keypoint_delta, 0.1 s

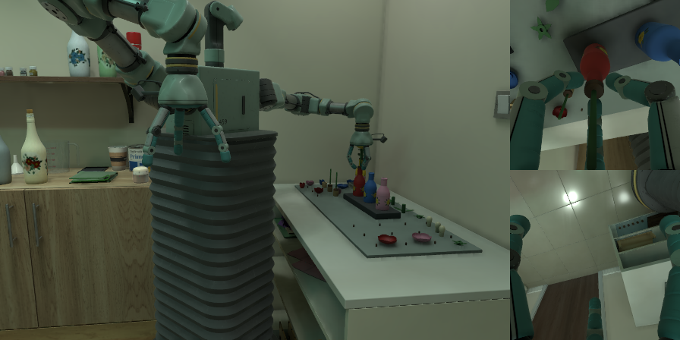R -135 109 738, 0 100 0, 65 0 76, 142, tips 0 -82 147, 71 41 147, -71 41 147. L 451 287 1625, 2 100 1, 33 0 -94, 29, tips 0 22 147, 20 -11 147, -20 -12 147. Base. Camera 451, 0 19 98, 100 -1 0

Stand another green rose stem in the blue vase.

R500500500 L500500500501500495498500505t500503500i502499500m498498500 B500500500
